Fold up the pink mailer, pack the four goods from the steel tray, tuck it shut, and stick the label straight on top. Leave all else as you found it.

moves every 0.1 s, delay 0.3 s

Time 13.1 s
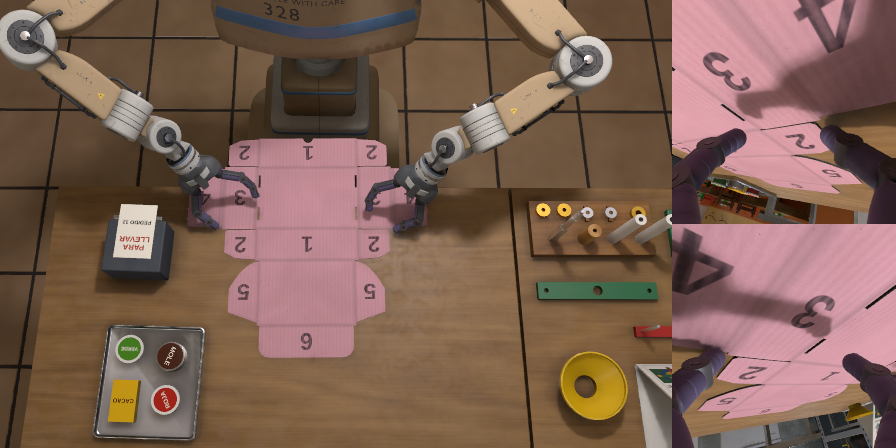C572 R447816362550579464579475555095t500444646i500555647e369730410 L530815356450579465579526444058t500537646i500462647e613743407

R542500510496482508500 L507495489508501516500e504504505
R557502515495475511500 L507496488511502521500e501505502
R567502518494470512500t500501500 L506496488514502525500e495511497
R569503519494469511500 L505497488517503527500e486518491
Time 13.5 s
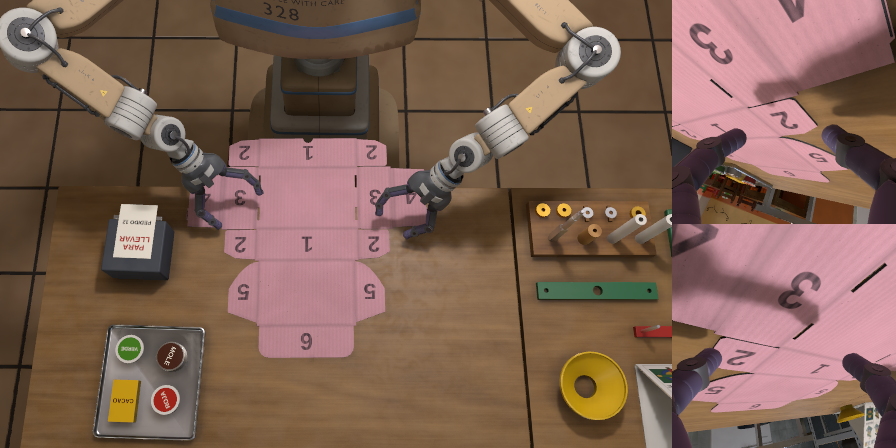C572 R454812363550581468574480564095t500443646i500555647e378727403 L534811352441575469576538446060t500538646i500462647e615742409

R559503516495473509500 L504497489517505525500
R546504514496478506500 L503497491516505522500
R526507509498487503500 L502497492514504518500
R509509504499495501500e514506497 L500497495510503513500
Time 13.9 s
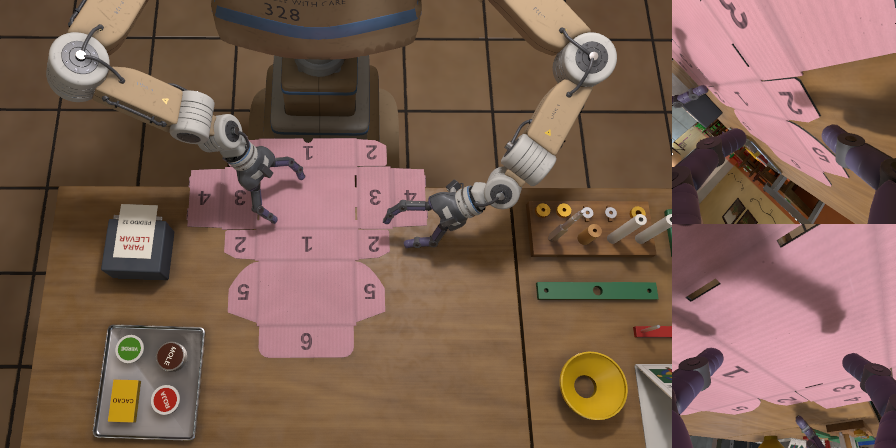C572 R479814369547586480546495588094t500444646i500555647e399724391 L536810347419557484557569454060t500538646i500462647e613746408

R501509502e506504499 L499497499505502507500
R499507502498500500500
R499503503493501500500
R499500504488500500500
